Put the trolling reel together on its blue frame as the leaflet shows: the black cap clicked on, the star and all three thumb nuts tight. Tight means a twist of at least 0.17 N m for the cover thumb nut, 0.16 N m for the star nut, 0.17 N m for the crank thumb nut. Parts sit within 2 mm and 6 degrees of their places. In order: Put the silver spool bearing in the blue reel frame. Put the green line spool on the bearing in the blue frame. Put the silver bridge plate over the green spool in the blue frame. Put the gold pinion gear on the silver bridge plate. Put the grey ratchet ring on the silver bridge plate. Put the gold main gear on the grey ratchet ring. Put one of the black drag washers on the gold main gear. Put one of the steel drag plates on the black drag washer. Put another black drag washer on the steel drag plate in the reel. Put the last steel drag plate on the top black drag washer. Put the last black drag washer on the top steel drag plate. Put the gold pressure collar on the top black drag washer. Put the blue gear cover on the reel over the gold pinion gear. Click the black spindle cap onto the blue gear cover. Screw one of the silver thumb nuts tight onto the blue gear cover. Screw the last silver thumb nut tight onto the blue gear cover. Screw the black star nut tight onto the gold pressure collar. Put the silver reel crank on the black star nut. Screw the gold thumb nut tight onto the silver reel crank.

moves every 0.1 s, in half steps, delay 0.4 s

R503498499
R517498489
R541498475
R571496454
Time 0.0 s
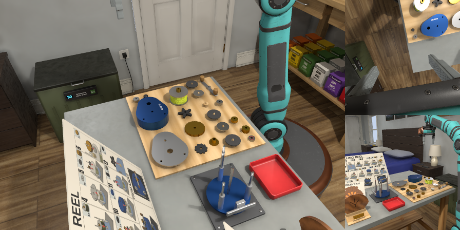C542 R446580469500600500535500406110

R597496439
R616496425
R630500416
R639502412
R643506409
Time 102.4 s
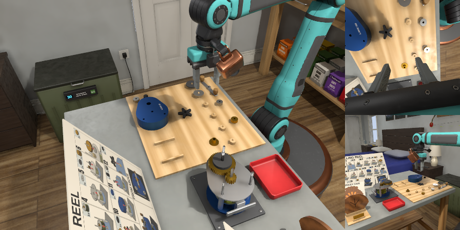C542 R518623425501600499594499535056

R495604597
R499604565
R499592538
R500564521
hold
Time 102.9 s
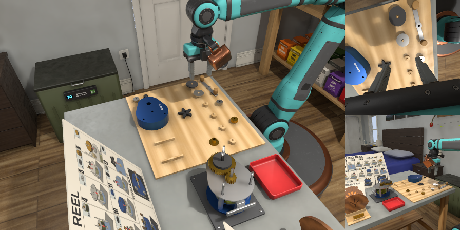C542 R516638453501600499594500535056

hold
hold
hold
hold
hold
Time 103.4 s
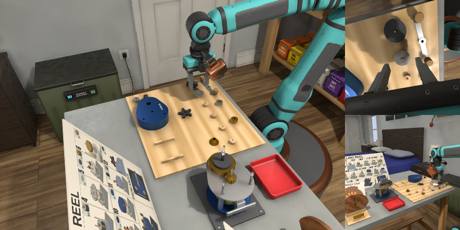C542 R515650458501600500594499535056

hold
R501500498
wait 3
R503520499499500502500
R503538499
R503548499
R502544501
R502530501
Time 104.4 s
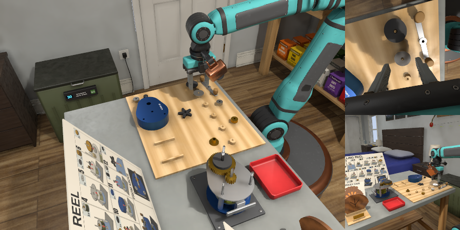C542 R515651457500600500594499535056

hold
hold
hold
hold
R502498501500500500477
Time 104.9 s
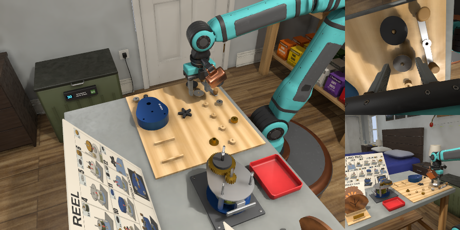C542 R515659457500600500594500535056

hold
hold
hold
hold
hold
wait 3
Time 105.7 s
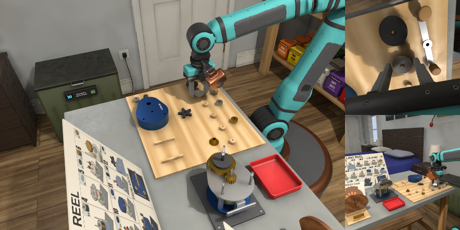C542 R515659457500600500594500535041

R502498501500500500490
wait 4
R500482500
R500464500
R503444499
R503438499
R502450501
hold
R502488501
hold
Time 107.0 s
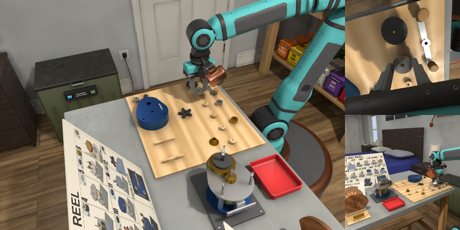C542 R515654457500600500594500535041

hold
R503470495
R503442486
R504414463
R507402438499500502500
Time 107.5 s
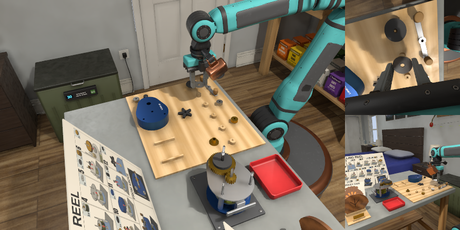C542 R515649457500600500594500535041

R509404405
R510414378
R511428358
R514442346
R513454338
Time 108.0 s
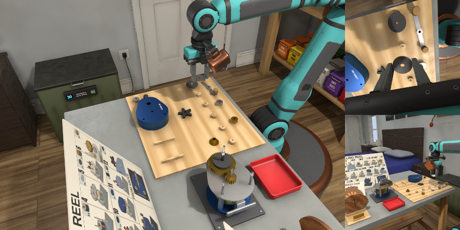C542 R516635449499600500594501535041

R515464335
R514472332
R517478331
R515484330
R515488330
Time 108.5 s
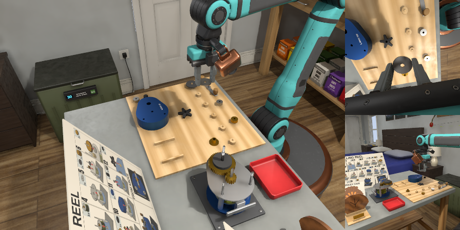C542 R518623420499600501594501535041

R515492330
R516494333
R515498344
R514500357
R512502379
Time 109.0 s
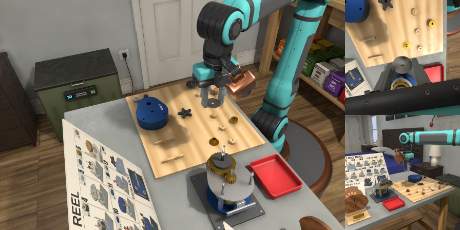C542 R521620387499600500594501535041

R511502401497500501500
R506502435
hold
hold
hold
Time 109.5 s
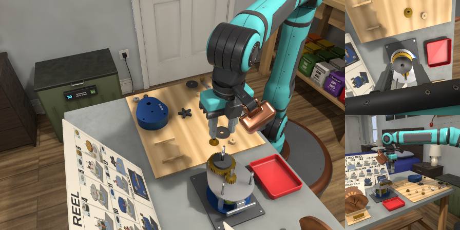C542 R524620360499600500594501535041

R502498501
hold
hold
hold
R501496503
R500496504
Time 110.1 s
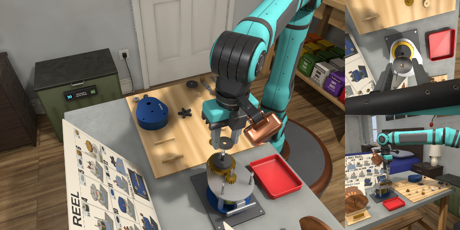C542 R524620355499600499594502535041

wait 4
R503502504
R503508504
R503514504
R501518503498500499500
R501524503
R501530503
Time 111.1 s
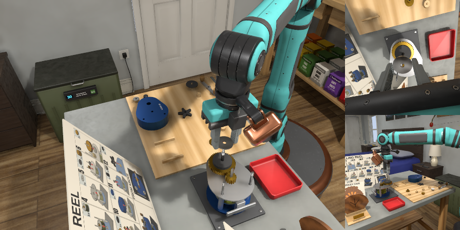C542 R524621355499600499594501535041

R501530503
R501528503
R501532503
R503538504
R502542501
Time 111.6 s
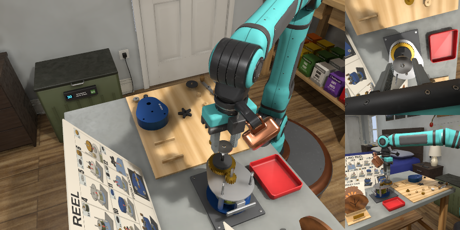C542 R524626355499600499594501535041

R502540501
R501528503
hold
hold
hold
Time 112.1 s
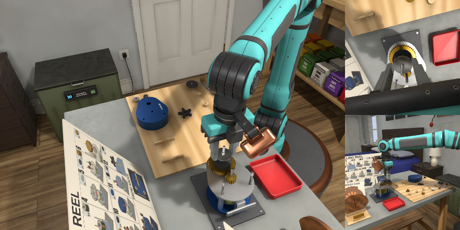C542 R524633355499600499594501535041

hold
R502498501500500500514
R502498501500500500510
hold
hold
hold
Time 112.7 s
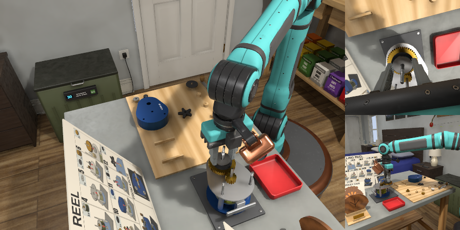C542 R524636355499600499594501535047

hold
R503468504
R501436507
R499408522
R496402545500502500513
R491426588500504500500
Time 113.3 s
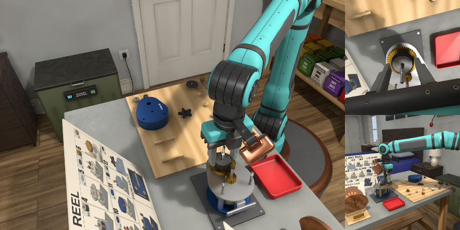C542 R524635355499600499594501535051

R486456629500506500500
R484480658500506500500
R484492671502506501500
R483498673502506501500
R482500675503508499500
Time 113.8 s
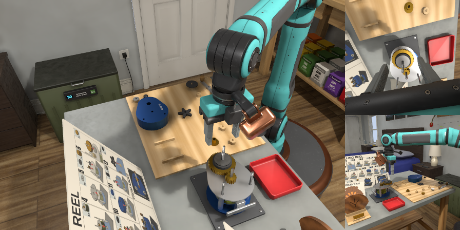C542 R522620366499600498594501533064

R482502675503508499500
R484504676
R484506676502506501500
R484510676502508501500
R482518675502508501500
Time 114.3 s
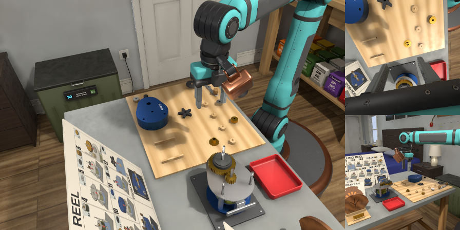C542 R518620399500600498596500529064

R483524673504508502500
R481534672504506500500
R483544669504506500500
R484560662504508500500
R485574653
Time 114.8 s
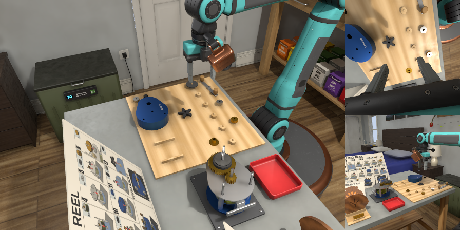C542 R514622433500600498597500525064

R488590630504508502500
R491600604
R496600571502504501500
R497590544
R499562522
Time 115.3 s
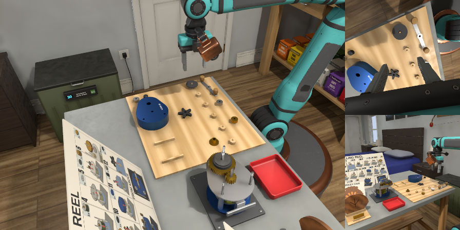C542 R510634464500600499598500520064

hold
R502512505
hold
hold
hold
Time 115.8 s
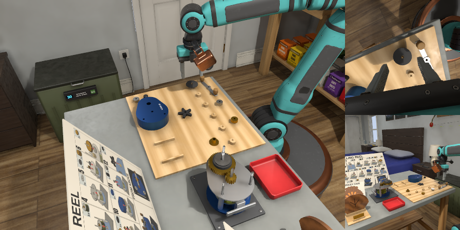C542 R509650473500600499598500519064

hold
hold
R501498498
R502500496
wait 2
R502498501
hold
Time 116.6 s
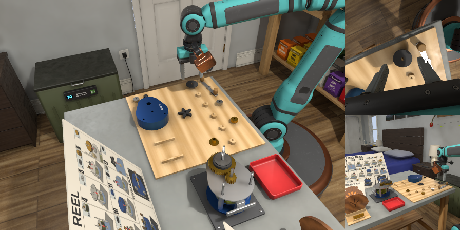C542 R509651473500600500598500519064

hold
R502518501500502500500
R502538501503502499500
R502548501
R502544501
R502528501
hold
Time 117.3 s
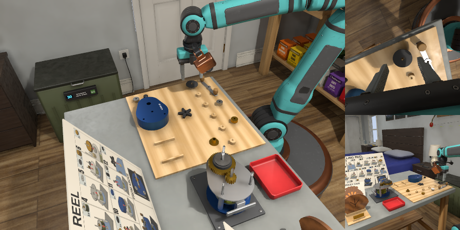C542 R509653473500600500598500518064

hold
hold
hold
R502498501500500500477
hold
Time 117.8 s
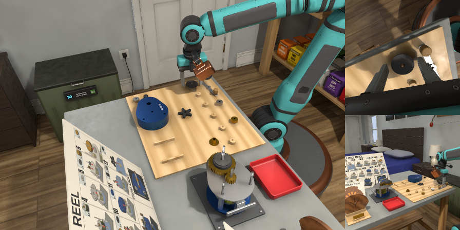C542 R509659473500600501598500518064

hold
hold
hold
R503498499499500502492
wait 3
R502482501
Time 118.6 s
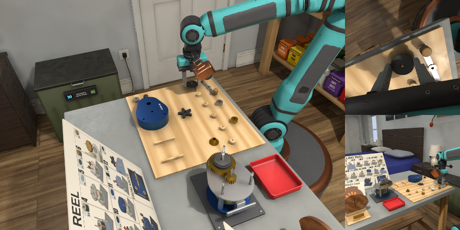C542 R509659473500600501598499518048

R502466501
R502446501
R502438501
R502452501
R502470501
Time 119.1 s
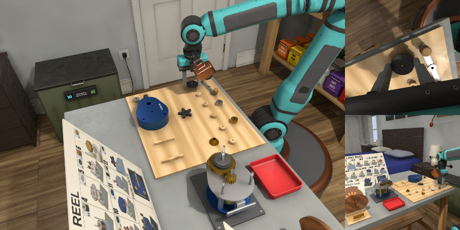C542 R509658473500600500598500518048

hold
hold
hold
hold
R503470495
